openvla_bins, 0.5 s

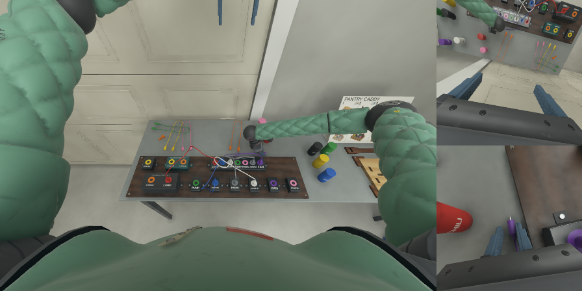R 283 40 954, 50 52 69, -4 82 -58, 27. L 69 -465 554, 0 58 82, -100 0 0, 110. Base. Head 0 54. Camera 818, 0 -58 -82

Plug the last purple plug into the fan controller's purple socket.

128 128 129 128 128 128 0 128 128 128 128 128 128 255 128 128 128 128 128
